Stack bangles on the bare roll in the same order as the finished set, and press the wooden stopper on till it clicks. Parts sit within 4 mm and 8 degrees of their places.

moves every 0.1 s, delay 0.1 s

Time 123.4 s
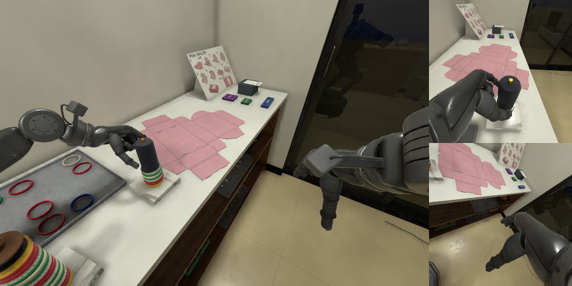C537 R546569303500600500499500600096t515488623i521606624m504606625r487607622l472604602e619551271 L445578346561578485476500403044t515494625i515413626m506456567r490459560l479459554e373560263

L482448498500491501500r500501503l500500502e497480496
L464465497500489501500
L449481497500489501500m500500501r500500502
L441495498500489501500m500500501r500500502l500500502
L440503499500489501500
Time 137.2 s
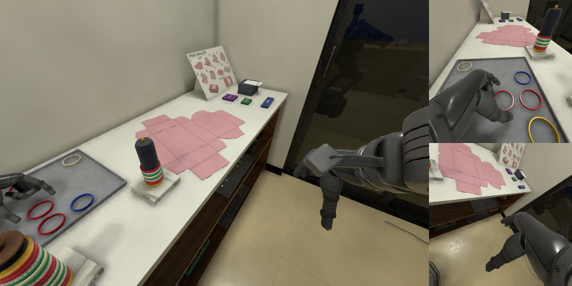C537 R546569304500600500499500600096t515488623i521606624m504606625r487607622l472604602e619552272 L371604321555582482469501405051t515499625i515408626m506457574r490460566l478461559e362560236

L500511500
L501507500
L500503499t500498500
Lt500497500i500502500m500500498r500500498l501499498
L501500499m500500497r500500497
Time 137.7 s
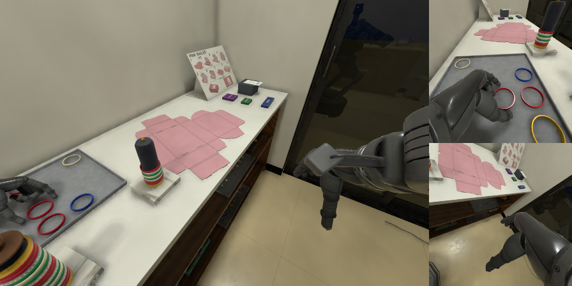C537 R546568304500600500499500600096t515488623i521606624m504606625r487607622l472604602e619551272 L371608322554582481468500405047t516496625i515411626m506457574r490460566l478461559e363560237

Lt499497500i500503500m500500497r500500497l501500497
Lt499497500i500503500m500500497r500500497l500500498
Li500503500r500499498l500500498
L501501499t499497500i500503500m500500498
Lt499497500i500503500r500499499
Li500503500
hold
Lt499496500i500503500
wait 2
L501499499t498496500i499504500
L501496499
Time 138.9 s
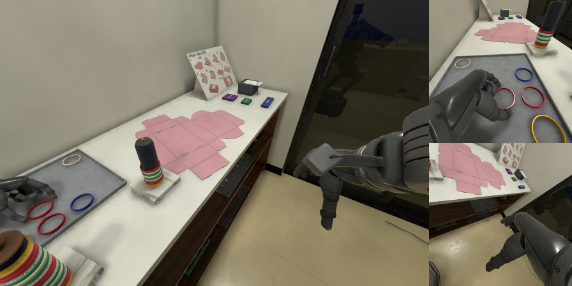C537 R546568304500600500499500600096t515488623i521606624m504606625r487607622l472604602e619552272 L371608322554582481468500405042t517492625i516413626m506456568r490459561l479460555e363560238

L501492499
L501487499t500497500i500504500
L506481500t500496500
L514475503500499500500
L523468506500499499500i500503500
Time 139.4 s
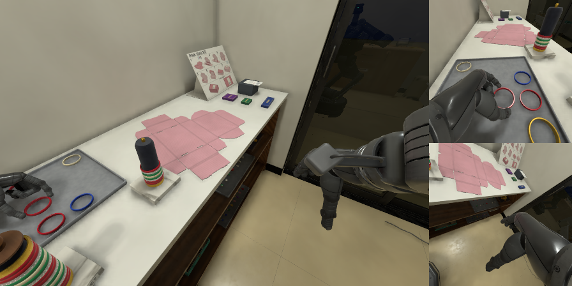C537 R546568304500600500499500600096t515488623i521606624m504606625r487607622l472604602e619551272 L372603322554582481468499405037t515489625i515417626m506456568r490459561l479460555e363559237

L532461509500499499500i500504500
L538457511500499499500t501496500
L541457512500498499500
L542459512500498498500
L544461513
